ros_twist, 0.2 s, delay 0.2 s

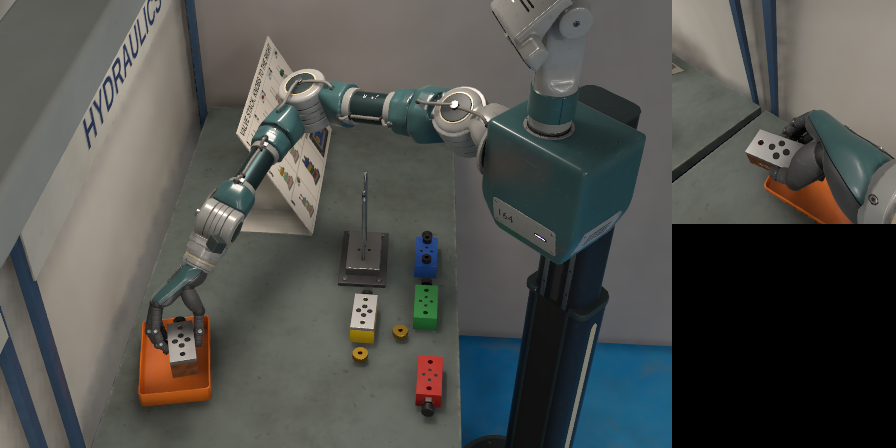R 603 -317 135, 24 52 -82, 91 -42 0, 40, tips 15 19 125, 21 73 125, 4 73 126, -13 72 121, -28 71 109. Base. Camera 1114 731 1334, -49 -59 -64, -76 65 -1

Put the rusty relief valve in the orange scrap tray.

twist: {linear: {x: 0.009, y: -0.081, z: -0.056}, angular: {x: 0.01, y: 0.00, z: -0.18}}
gripper: {position: 0.025}
thumb: {thumb_x: 0.000, thumb_y: 0.000, thumb_z: 0.000}
index: {index_x: 0.000, index_y: 0.000, index_z: 0.000}
middle: {middle_x: 0.000, middle_y: 0.000, middle_z: 0.000}
ring: {ring_x: 0.000, ring_y: 0.000, ring_z: 0.000}
little: {little_x: 0.000, little_y: 0.000, little_z: 0.000}
cmd_vel: {linear: {x: 0.000, y: 0.000}, angular: {z: 0.00}}
